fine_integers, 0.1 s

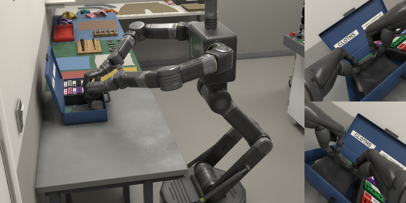R 637 -30 947, 36 25 -90, 87 24 42, 0, tips 15 37 125, 24 48 125, 4 47 126, -10 43 56, -22 42 51. L 637 63 949, 36 -25 -90, -87 25 -42, 0, tips 15 -36 125, 24 -48 125, 8 -48 126, -10 -43 56, -22 -42 51. Base. Camera 673 1883 1808, -17 -88 -44, -98 19 -1
63728,-2969,94744,17329,23549,6484,0,1492,3668,12498,2393,4827,12507,374,4653,12558,-1004,4319,5581,-2172,4185,5116,63740,6289,94941,-17246,23600,-6442,0,1462,-3575,12532,2394,-4811,12494,806,-4811,12614,-1030,-4314,5591,-2194,-4188,5084,0,0,0

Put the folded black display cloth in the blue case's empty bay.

65596,-3132,93041,17088,23177,6685,0,1753,5851,11637,2040,3815,12107,473,3701,11982,-1020,4349,5558,-2132,4183,5116,65541,6360,93241,-17014,23221,-6706,0,1756,-5886,11708,2032,-3779,12116,490,-3769,12072,-1044,-4343,5577,-2146,-4159,5145,4,-5,0
